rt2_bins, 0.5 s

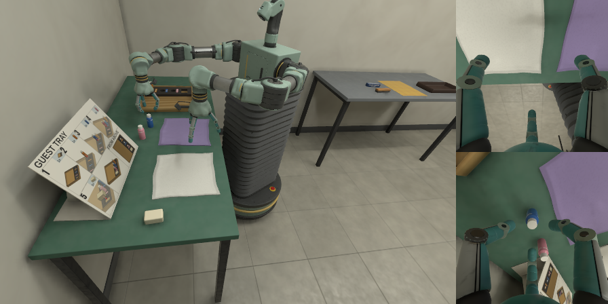R 624 -256 124, 0 0 -100, 0 100 0, 64, tips 0 -40 147, 35 20 147, -34 20 147. L 524 133 169, 0 0 -100, 0 -100 0, 142, tips 0 82 147, 71 -41 147, -71 -41 147. Base. Camera 935 829 715, -50 -59 -64, -80 59 7

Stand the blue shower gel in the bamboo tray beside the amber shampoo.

0 127 128 104 128 128 128 158 128 130 127 125 126 128 131 126 128 128 128 128 128 128 128 0 128 128 128 128 128 128 128 128 128 128 128 128
